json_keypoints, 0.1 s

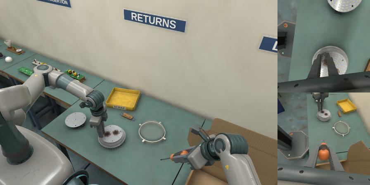R 421 -349 272, 15 55 -82, 97 -26 0, 32. L 467 120 59, 0 0 -100, 93 38 0, 19. Base. Camera -49 -470 968, 65 42 -63, 54 -84 -1
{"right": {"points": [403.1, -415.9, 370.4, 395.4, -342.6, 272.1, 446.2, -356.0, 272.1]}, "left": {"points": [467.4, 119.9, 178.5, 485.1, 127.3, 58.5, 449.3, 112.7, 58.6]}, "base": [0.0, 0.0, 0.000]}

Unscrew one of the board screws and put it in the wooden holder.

{"right": {"points": [403.0, -415.8, 370.7, 411.0, -346.7, 272.4, 430.4, -351.8, 272.4]}, "left": {"points": [467.6, 119.6, 177.8, 476.9, 123.1, 57.8, 458.0, 116.4, 57.8]}, "base": [-0.1, -0.1, 0.000]}
